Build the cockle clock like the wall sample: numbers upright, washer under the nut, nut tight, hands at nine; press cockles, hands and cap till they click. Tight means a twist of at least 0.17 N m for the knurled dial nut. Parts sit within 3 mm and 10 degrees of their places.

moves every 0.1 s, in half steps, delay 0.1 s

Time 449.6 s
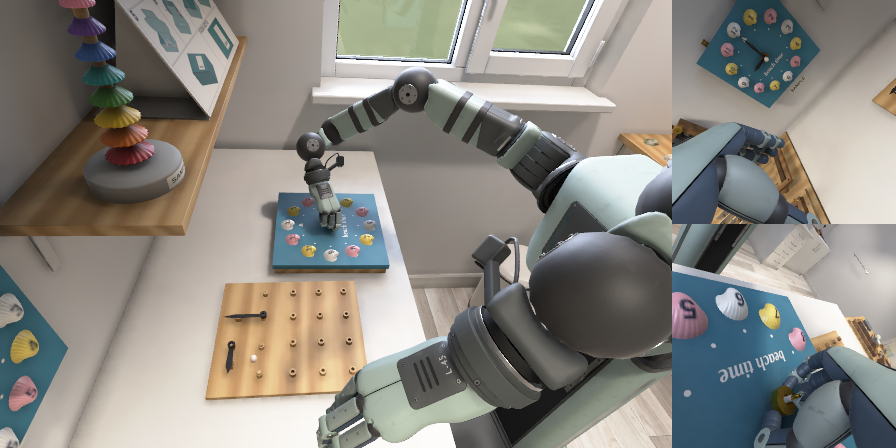C542 R507657426501600495540495409012t514522591i515555592m505537562r492533556e548571440 L517582282501600500598499520081t513510603i518411604m503411605r489410602e603534259

R504498499501524497500t500503498i500497498m500500499r500500499
R504498499501538497500t501507497i501494497m500500497r500500498
R502498499501564497500t501508497i501493497r500500497
R500496500501590496500m500500497e537452526
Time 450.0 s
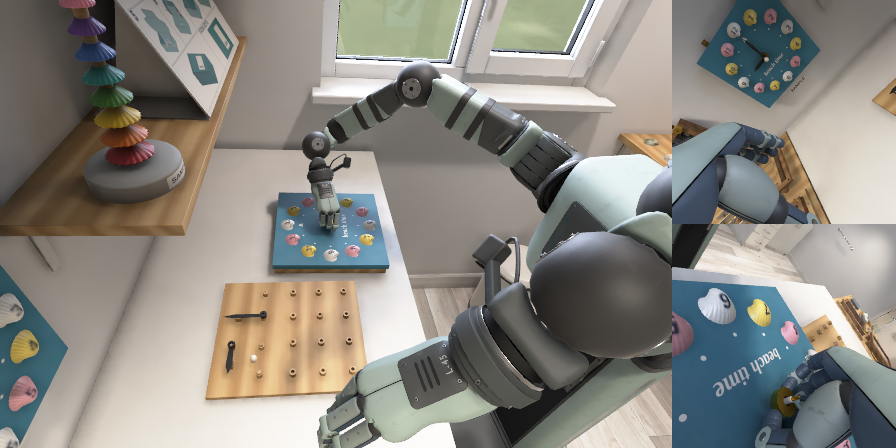C542 R507658426501600495520495402010t514523590i515555591m505537561r492533554e550566442 L517582282501600500598499520081t513510603i518411604m503411605r489410602e603534259

R500496500501604496500i501494498m500500497r500500498
R501496502501604496500t501507498i501493498r500500498
R501496502501604496500t501506498m500500497r500500498
R501498502501606496500r500500498
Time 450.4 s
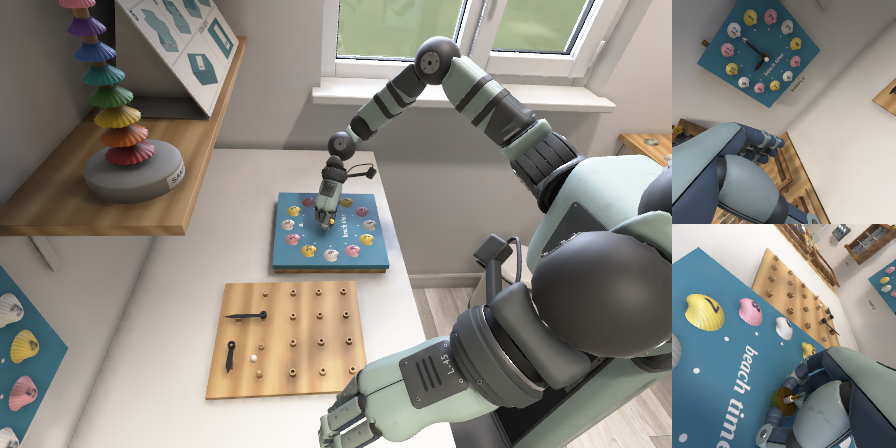C542 R507658426502600494448496415009t514524590i515555591m505537557r492533551e560555446 L518582282501600500598499520081t513510603i518411604m503411605r489410602e603534259

R501498502503606495500t501507497i501492496m500500497r500500498
R503498503503604495500t500506497i501493497r500500498
R503498503503602497500t500507497i501492497m500500498r500501498
R503498503503598497500t501508497i502491496m500501498
